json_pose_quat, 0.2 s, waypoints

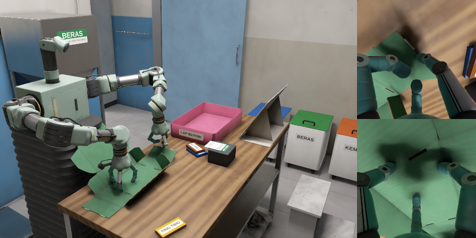R 444 -45 867, 0 1 -100, -51 86 1, 80, tips 0 -48 147, 42 24 146, -41 24 147. L 449 290 907, 2 14 -99, 15 98 15, 14, tips 0 8 151, 16 -10 109, -16 -9 108. Base. Camera 1233 -962 1664, -45 81 -38, 88 48 1
{"right": {"position": [0.444, -0.045, 0.867], "rotation": [0.002, -0.263, 0.965, 0.004], "gripper": 0.080, "thumb": [0.000, -0.048, 0.147], "index": [0.042, 0.024, 0.146], "middle": [-0.041, 0.024, 0.147]}, "left": {"position": [0.449, 0.290, 0.907], "rotation": [0.007, 0.076, 0.994, 0.073], "gripper": 0.014, "thumb": [0.000, 0.008, 0.151], "index": [0.016, -0.010, 0.109], "middle": [-0.016, -0.009, 0.108]}, "base": [0.000, 0.000, 0.000]}

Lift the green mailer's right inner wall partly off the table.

{"right": {"position": [0.443, -0.046, 0.844], "rotation": [0.000, -0.261, 0.965, 0.001], "gripper": 0.098, "thumb": [0.000, -0.050, 0.148], "index": [0.047, 0.037, 0.148], "middle": [-0.055, 0.029, 0.148]}, "left": {"position": [0.450, 0.279, 0.917], "rotation": [0.006, 0.085, 0.995, 0.061], "gripper": 0.020, "thumb": [0.000, -0.017, 0.136], "middle": [-0.016, -0.010, 0.108]}}
